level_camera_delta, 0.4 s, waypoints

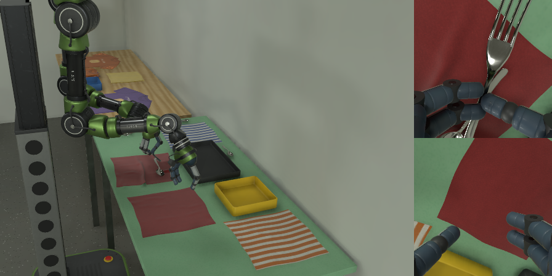R -56 861 1427, 0 100 0, -82 0 57, 53, tips 0 -35 145, 12 35 146, -12 35 146. L -232 964 1859, 0 100 0, 70 0 71, 0, tips 0 7 129, 12 -8 131, -12 -4 129. Base. Camera 1014, 1 43 90, 100 -3 0

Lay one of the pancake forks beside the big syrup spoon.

R500500500500500500499t500500500i500499500m500499500 L511512457499522500500t500496498i500505497m500500500 B500500500
